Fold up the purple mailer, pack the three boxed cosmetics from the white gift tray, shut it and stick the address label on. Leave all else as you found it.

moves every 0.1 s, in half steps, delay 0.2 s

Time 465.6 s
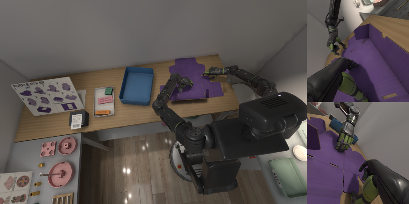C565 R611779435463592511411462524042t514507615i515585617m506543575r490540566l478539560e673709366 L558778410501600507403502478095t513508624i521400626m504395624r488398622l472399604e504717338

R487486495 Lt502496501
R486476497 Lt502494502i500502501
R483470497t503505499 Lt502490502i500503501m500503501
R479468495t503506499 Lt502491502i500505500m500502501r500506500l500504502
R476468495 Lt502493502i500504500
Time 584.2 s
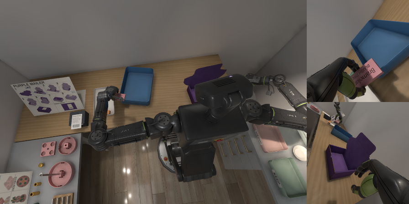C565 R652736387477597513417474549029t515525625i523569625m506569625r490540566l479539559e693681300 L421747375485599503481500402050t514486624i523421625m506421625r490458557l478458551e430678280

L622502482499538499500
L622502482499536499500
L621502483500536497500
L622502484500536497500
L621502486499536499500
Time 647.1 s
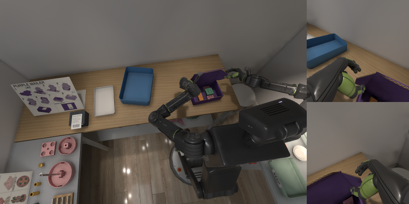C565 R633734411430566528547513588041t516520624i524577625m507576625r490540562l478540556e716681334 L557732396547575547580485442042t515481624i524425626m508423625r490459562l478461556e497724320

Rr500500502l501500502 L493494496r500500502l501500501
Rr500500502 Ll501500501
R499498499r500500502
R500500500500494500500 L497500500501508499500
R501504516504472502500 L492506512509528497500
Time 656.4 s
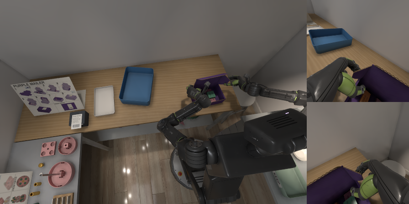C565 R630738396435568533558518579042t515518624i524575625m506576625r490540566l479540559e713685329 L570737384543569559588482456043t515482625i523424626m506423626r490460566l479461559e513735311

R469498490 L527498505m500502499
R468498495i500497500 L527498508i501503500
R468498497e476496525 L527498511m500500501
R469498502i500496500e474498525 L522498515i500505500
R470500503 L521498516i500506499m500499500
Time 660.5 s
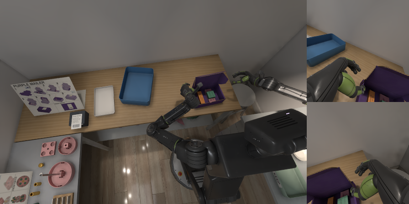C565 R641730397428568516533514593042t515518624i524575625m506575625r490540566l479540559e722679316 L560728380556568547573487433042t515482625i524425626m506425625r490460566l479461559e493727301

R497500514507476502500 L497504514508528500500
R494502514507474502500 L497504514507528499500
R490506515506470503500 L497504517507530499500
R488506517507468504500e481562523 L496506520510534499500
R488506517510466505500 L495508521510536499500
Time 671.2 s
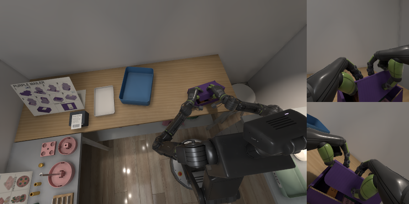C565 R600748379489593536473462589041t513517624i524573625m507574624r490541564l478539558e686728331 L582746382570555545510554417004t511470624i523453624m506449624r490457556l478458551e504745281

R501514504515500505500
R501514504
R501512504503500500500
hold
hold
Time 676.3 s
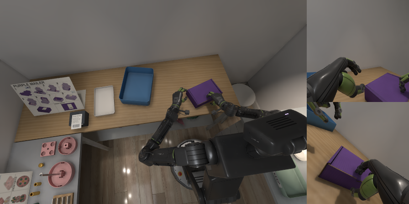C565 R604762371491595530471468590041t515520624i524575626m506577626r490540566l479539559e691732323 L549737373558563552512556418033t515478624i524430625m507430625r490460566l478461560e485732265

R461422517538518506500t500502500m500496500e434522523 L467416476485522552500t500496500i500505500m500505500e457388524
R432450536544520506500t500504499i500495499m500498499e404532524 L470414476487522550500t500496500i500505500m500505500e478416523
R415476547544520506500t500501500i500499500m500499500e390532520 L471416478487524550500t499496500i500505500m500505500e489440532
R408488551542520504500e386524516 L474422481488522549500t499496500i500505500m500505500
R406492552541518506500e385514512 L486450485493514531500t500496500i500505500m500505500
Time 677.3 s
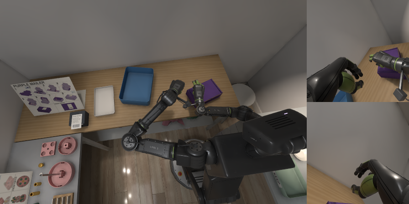C565 R570741393502557582499418557028t515525624i524568626m506568626r490540566l479539559e646736333 L535707364514595527457531415008t515468624i524445626m507445626r490460566l478461560e467692280

R504500502501500501500 Lt500495500
L506496497t500495500
R503498497 Lt500495500
Lt500497499i499502499m500502499
Lt501489496i498506498m499506497r500500498l501500498
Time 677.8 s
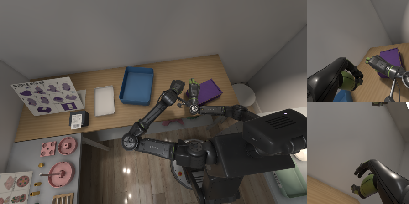C565 R563740397505547588503412547028t515525624i524568626m506568626r490540566l479539559e636734334 L536707364514595527457531415000t515460625i524449626m507449626r490460566l478461560e467692280

R503500500 L503498500t501486494i498507497m499507496r500500497l501500497
Lt501492497i499504498m499504498
R506498500 L506498500t500498499i500501499m500501499r500500497l501500497
Lr500500497l500500498
Ll500500498
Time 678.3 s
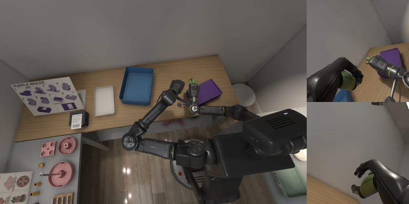C565 R563740397505547588503412547028t515525624i524568626m506568626r490540566l479539559e636734334 L535707365514595527457531415000t515458624i524450625m506451625r490460563l479461557e467692280

Lr499499498l500499499
B500502501
B499509506
Lr500499500 B499520513
B498531520
B498540525
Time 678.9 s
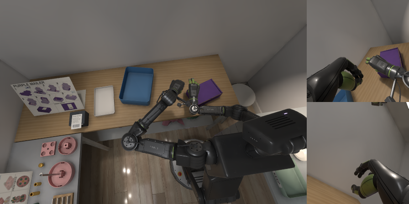C565 R562740397505547588503412547028t515525624i524568626m506568626r490540566l479539559e635734334 L534707364514595528457531415000t515459624i524450625m506450625r490459560l479460554e465692279

B497547529
B497551532
B497551532
B497549531
B497545529
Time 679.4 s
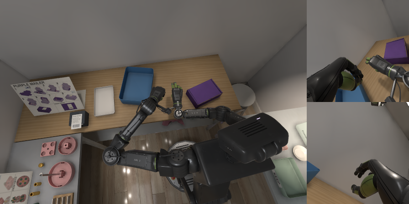C565 R526740387496547588498412547028t515525624i524568626m506568626r490540566l479539559e605734332 L501707352511595529466531411000t515459624i524450625m506450625r490459560l479459555e442692261

B497538525
B498530519
B499519512
B500509506
B501506505
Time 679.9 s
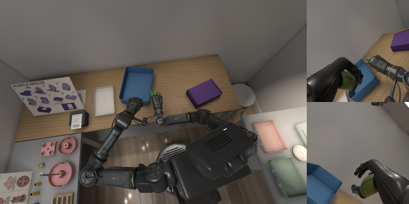C565 R491740374487547587493412546028t515525624i524568626m506568626r490540566l479539559e577734327 L470707336509595530475531408000t515459624i524450625m506450625r490459560l479459555e421693241

B503514509
B504525516
B506536523
B507544529
B507549532
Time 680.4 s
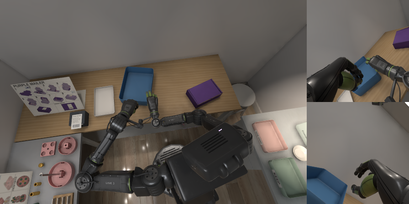C565 R482740371484547587492412547028t515525624i524568626m506568626r490540566l479539559e566734326 L462707333506595530478531407000t515459624i524450625m506450625r490459560l479459555e414692234

B507552534
B508551533
B507547531
B506542528
B505535523
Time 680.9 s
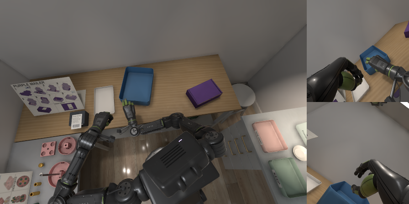C565 R443740356475547585486412545028t515525624i524568626m506568626r490540566l479539559e530734321 L428707316504595531489531406000t515459624i524450625m506450625r490459560l479459555e391692211

B504525517
B502514510
B502506505
B504509506
B508520513
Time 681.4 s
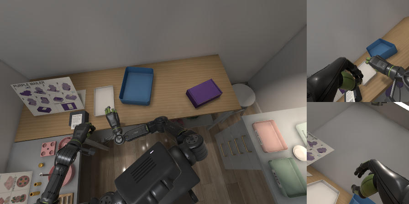C565 R415740341468547582482412544028t515525624i524568626m506568626r490540566l479539559e509734315 L403707300501595531497531405000t515459624i524450625m506450625r490459560l479459555e377693195

B512532521
B516541528
B518547532
B519551534
B518550534
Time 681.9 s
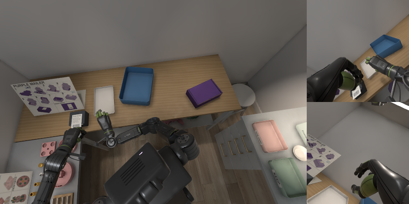C565 R396740333462547580480412543028t515525624i524568626m506568626r490540566l479539559e490734312 L387707291499595531503531405000t515459624i524450625m506450625r490459560l479459555e367692184

B517547533
B515542529
B513535524
B510524517
B505513509
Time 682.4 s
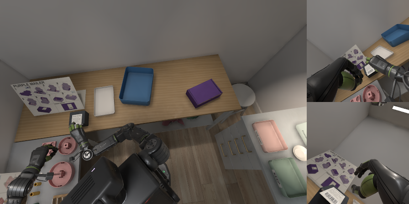C565 R357740311453547575475412540028t515525624i524568626m506568626r490540566l479539559e454734303 L353707268496595531515531406000t515459624i524450625m506450625r490459560l479459555e347692160

hold
hold
hold
hold
hold
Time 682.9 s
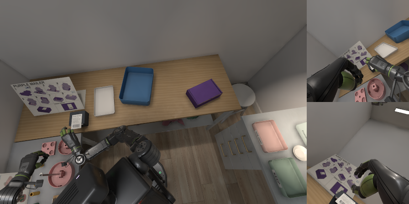C565 R348740305451547573474412539028t515525624i524568626m506568626r490540566l479539559e445734300 L345707262494595530518531407000t515459624i524450625m506450625r490459560l479459555e342693154

hold
hold
hold
hold
hold
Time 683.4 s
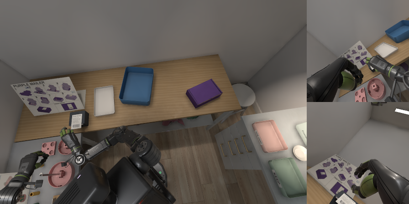C565 R347740304450547573473412539028t515525624i524568626m506568626r490540566l479539559e444734299 L345707262495595531518531407000t515459624i524450625m506450625r490459560l479459555e342692153

R506528503
R510556507500502500500e504508493
R514568512e503508492
R515566513
R514566515500502500500
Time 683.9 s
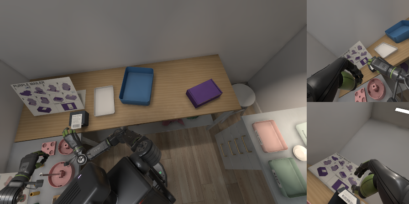C565 R349747305451547573474412539028t515525624i524568626m506568626r490540566l479539559e445735298 L345707262494595530518531407000t515459624i524450625m506450625r490459560l479459555e342692153

R511558523
R503536541
R497514555
R497500541
hold
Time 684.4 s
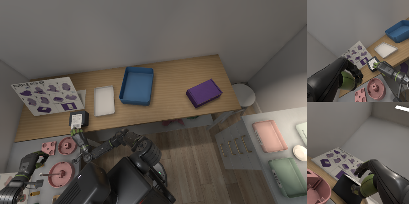C565 R351763312452547574474412539028t515525624i524568626m506568626r490540566l479539559e447738296 L345707262494595530518531407000t515459624i524450625m506450625r490459560l479459555e342692153

hold
hold
Rt500505500i500494500m500494500
hold
Rt500505500i500494500m500494500
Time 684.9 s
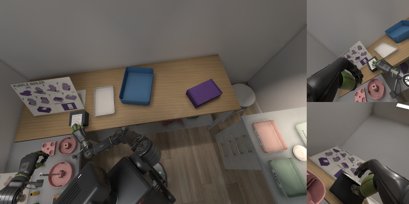C565 R350763317452547574474412539028t515525624i524568626m506568626r490540566l479539559e447737298 L345707262494595530518531407000t515459624i524450625m506450625r490459560l479459555e342692153

Rt500504500i500494500m500494500
Rt500504500i500494500m500494500
Rt500504500i500493499m500494499
Rt500504500i500493499m500494499
Rt500504500i500494500m500494500
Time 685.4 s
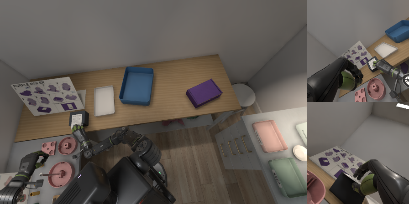C565 R350763317452547574474412539013t515531624i524560626m506559626r490540566l479539559e447737298 L345707262494595530518531407000t515459624i524450625m506450625r490459560l479459555e342692153

Rt500505500i500496500
Rt500505500
Rt500504499i499498499m500499499
Rt500507497i499496498m499496497r500500498l500500498
Rt501511495i498494497m499494496r500500497
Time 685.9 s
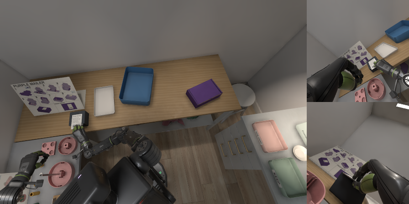C565 R350763317452547574474412539000t515536625i524552626m506552626r490540566l479539559e447737298 L345707262494595530518531407000t515459624i524450625m506450625r490459560l479459555e342692153

Rt501510496l501500497
Rr500500497l501501497
Rr500500497
Rr500500497l500501498
hold
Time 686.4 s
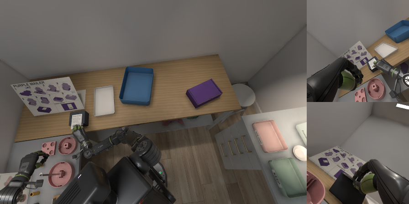C565 R350763317452547574474412539000t515538624i524552625m506551625r490540562l479539556e447737298 L345707262494595530518531407000t515459624i524450625m506450625r490459560l479459555e342692153

Rr500501497l500500498
hold
Rr500501498l500501498
hold
R503496500r500501498l500501499
R503480500
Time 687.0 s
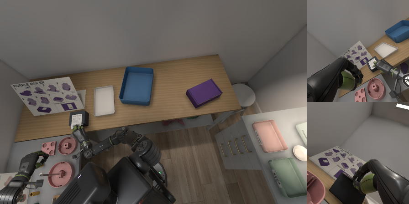C565 R350763317452547574474412539000t515538624i524552625m506551625r490541558l479540553e447737298 L345707262494595530518531407000t515459624i524450625m506450625r490459560l479459555e342692153

R504460499
R503442494m500497498r499502499l500500499e499486523
R503434492e496482525
R503432492t500505498i499496499m500498499
R504432493t500504499i499497499
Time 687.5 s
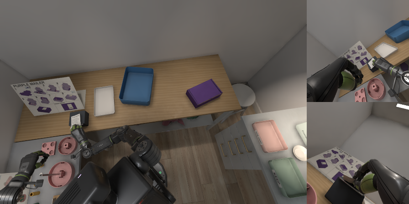C565 R350756316452547574474412539000t515540623i523550625m506550624r490542556l478541551e448735301 L345707262494595530518531407000t515459624i524450625m506450625r490459560l479459555e342692153

R504432493
R503438494r500500501
R503462494
R503486497
R503496500
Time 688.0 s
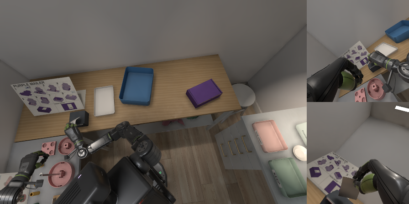C565 R350738314452547574474412539000t515539623i523550625m506550624r490543556l478541551e447732306 L345707262494595530518531407000t515459624i524450625m506450625r490459560l479459555e342692153

hold
hold
hold
R526472519500494503500e523488536
R548444540500488503500
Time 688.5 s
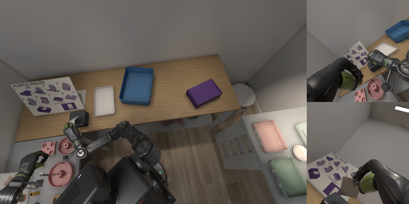C565 R350737314452547574474412539000t515539623i523550625m506550624r490543556l478541551e447731306 L345707262494595530518531407000t515459624i524450625m506450625r490459560l479459555e342692153

R558434550500486503500
R554440546500486503500
R533462527500492503500
R512486508
Rt499506498
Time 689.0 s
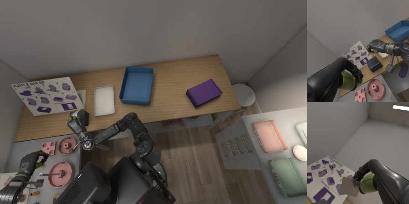C565 R361725323444546569472411537000t515539623i523550625m506550624r490543556l478541551e460727321 L345707262494595530518531407000t515459624i524450625m506450625r490459560l479459555e342692153

Rt499504499i500498500m500498500
R503498500
Ri500497499
R504498502t499506499m500497499
R504498502
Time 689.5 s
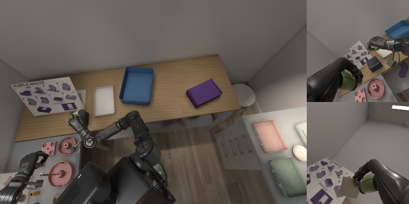C565 R362723324443546568472411537000t515539624i523550625m506550625r490543556l478541551e462726322 L345707262494595530518531407000t515459624i524450625m506450625r490459560l479459555e342692153

R504498502
Rt499506498i499496499m499495498l501500501
hold
hold
B499497499
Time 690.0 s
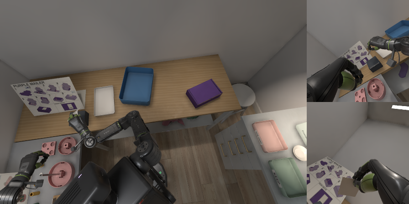C565 R362723325443546568472411537000t515539624i524550625m506550625r490543556l478541551e462726322 L345707262494595530518531407000t515459624i524450625m506450625r490459560l479459555e342692153

B496489494
B492477487
Rt500507497i499497499m500497498 B488465481
B485455477
B482447472
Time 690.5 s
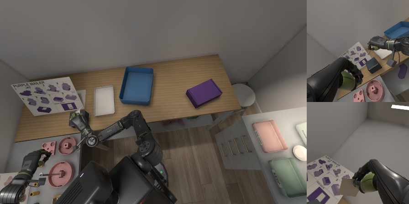C565 R365723326444546569472411537000t515539624i524549625m506549625r490543557l478541551e469726324 L347708264495595531517531406000t515459624i524450625m506450625r490459560l479459555e346692158

B480443470
B479441468
B479441469
B480445471
B482450473
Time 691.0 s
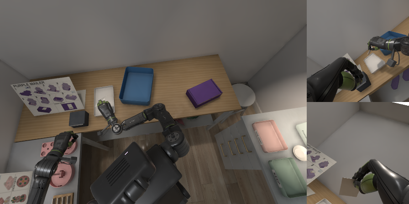C565 R408723351452546575477411540000t515539624i524549625m506549625r490543557l478541551e508726336 L384707291498595531506531405000t515459624i524450625m506450625r490459560l479459555e367692183

B486459478
B490469483
B494481490
B497492496
B499492496
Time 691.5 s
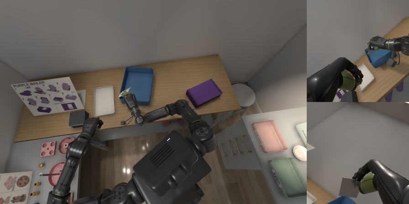C565 R446723366459546579481411542000t515539624i524549625m506549625r490543557l478541551e542726342 L416707309501595531497531405000t515459624i524450625m506450625r490459560l479459555e388692203

B499483491
B497470485
B495458480
B494448475
B493443472
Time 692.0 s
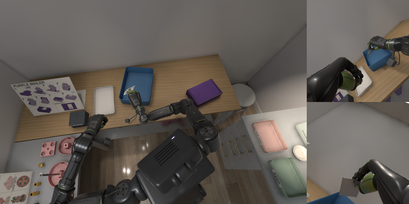C565 R454723371462546580482411542000t515539624i524549625m506549625r490543557l478541551e553726345 L422708314503595531495531405000t515459624i524450625m506450625r490459560l479459555e395693211

B493440470
B493439470
B493441471
B493446473
B494453476
